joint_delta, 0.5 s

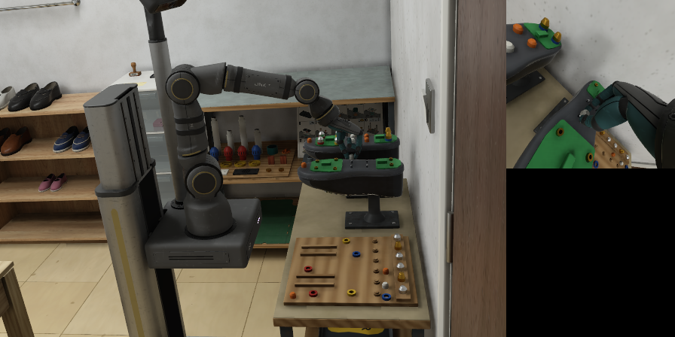R joints -19 -10 -11 115 -10 38 13, 463 47 194, 0 0 -100, 100 0 0, 1, tips 13 30 104, 13 50 105, 6 37 53. Torso joints 406. Base. Camera 515 -1448 790, -20 90 -38, 98 17 -11

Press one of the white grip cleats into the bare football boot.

R501503501514497483504499t501512496i502487495m500500501 B500500500
